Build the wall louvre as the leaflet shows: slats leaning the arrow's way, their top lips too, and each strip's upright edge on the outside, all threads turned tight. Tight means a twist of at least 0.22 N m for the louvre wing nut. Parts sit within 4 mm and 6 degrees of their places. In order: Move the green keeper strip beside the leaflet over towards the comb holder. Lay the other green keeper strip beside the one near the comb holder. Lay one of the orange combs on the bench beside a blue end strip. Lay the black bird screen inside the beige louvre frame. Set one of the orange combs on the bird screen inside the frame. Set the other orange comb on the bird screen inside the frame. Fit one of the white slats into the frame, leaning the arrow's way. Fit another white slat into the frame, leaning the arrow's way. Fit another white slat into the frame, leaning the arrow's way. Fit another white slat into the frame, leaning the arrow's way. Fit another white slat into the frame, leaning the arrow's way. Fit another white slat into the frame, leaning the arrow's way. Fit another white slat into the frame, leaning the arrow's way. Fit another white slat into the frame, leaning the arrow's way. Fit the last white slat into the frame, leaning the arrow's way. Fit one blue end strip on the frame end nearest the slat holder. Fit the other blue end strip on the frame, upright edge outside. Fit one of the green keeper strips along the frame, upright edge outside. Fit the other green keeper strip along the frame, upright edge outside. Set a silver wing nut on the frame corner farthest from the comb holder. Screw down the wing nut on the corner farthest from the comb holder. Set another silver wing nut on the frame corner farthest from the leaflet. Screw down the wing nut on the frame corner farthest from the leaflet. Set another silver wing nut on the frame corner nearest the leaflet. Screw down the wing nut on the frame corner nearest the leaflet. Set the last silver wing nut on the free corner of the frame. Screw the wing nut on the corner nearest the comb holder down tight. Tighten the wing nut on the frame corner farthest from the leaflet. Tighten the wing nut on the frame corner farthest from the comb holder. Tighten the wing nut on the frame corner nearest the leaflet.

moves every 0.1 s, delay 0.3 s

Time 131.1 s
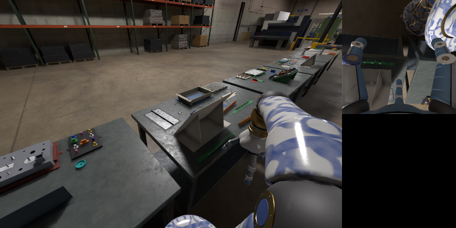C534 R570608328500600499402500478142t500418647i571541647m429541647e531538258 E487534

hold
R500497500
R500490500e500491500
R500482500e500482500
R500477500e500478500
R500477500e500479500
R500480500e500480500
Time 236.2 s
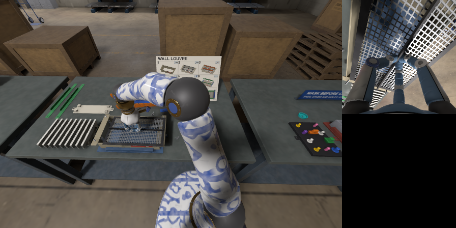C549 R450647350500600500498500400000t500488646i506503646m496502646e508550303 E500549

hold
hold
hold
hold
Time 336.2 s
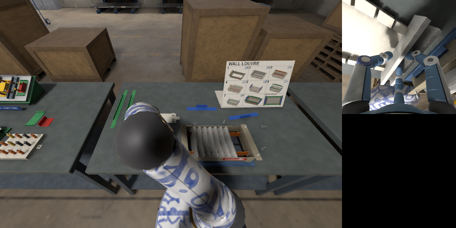C549 R492665339520598499598480499032t500475646i521512646m479512646e489550279 E500549

R499500500500500502500
R499500500500500503500t500504500i496498500m503498500
R499501500500500503500t500504500i496498500m503498500
R500501500500499505500t500504500i496497500m503498500
R500500500500500508500t500504500i496497500m503498500
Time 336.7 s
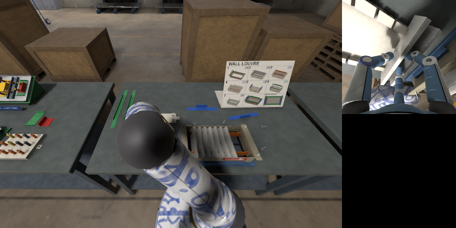C549 R492665339518598500598482499025t500479646i518510646m482511646e490549279 E500549

R500500500500500510500t500504500i496497500m503498500
R500500501500500512500t500504500i496498500m504498500
R501500500500500513500t500504500i495498500m504498500
R502500500500500512500t500504500i495497500m504498500
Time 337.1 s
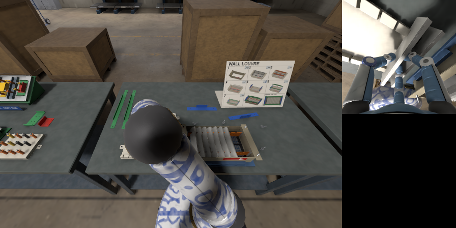C549 R491666339507600500600493499015t500485646i513507647m486508646e495546281 E500549

R502500501501500511500t500499500i495497500m504498500
R502499501501500511500i495496499m504497500
R502495500500500507500i495497499m504497500
R501489500500500503500m504497500
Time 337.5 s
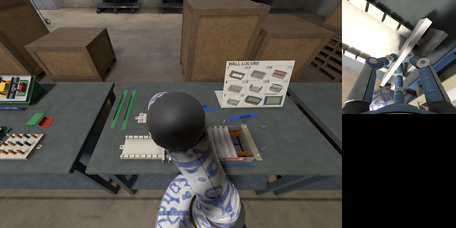C549 R491666339491600500600509499007t500488647i509506647m489507646e504543285 E500549

R499477499m505497500
R500466499t500505498i493496496m506497496
R500458500t500510495i487493491m512493491
R503456500499500500500t500514493i482490487m517491487
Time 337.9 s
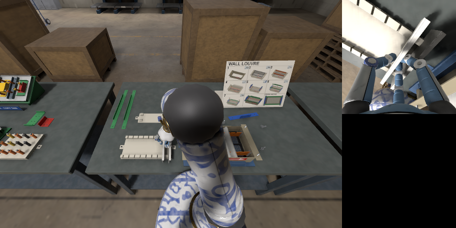C549 R491662339482598501598518499004t500485647i506503648m492504648e511540283 E500549

R515459500499500502500i483490488m516492489
R531466501500500504500
R550480502500500506500
R563495501499500507500
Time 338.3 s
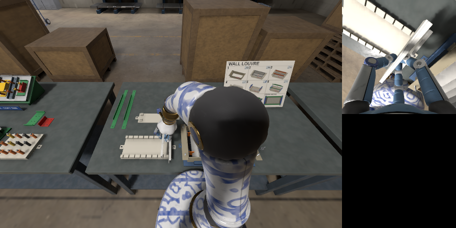C549 R494643339481598500598519499001t500487646i504503646m493503646e524534274 E500549

R567502501499500508500
R568503502500500508500
R569503502500500508500
R568503502500500508500e482509541
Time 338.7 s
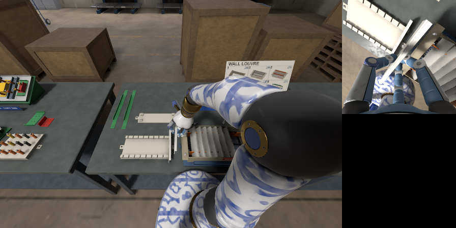C549 R518638339470595500595530499001t500487646i504503646m493503646e535533271 E500549

R568504502500499508500
R568504502500499508500
R569504501500500508500
R569503501500500508500
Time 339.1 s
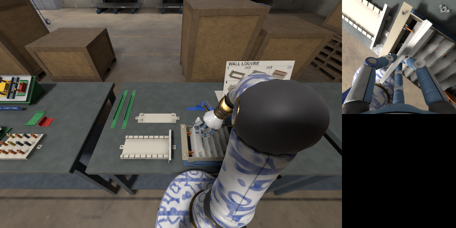C549 R543638340459591500591541499001t500487646i504503646m493503646e531537287 E500549

R568503501500500508500
R567503501500500508500
R561504500500501507500
R551506499500501506500e545533519
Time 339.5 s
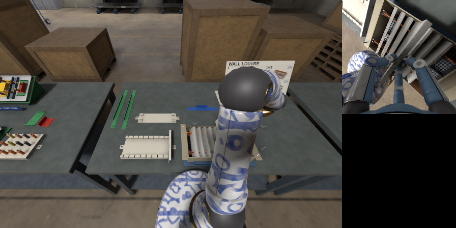C549 R576639340445584500584555500001t500487646i504503646m493503646e545549311 E500549

R531513500500500504500
R512520501500500502500
R500519500
R495514500
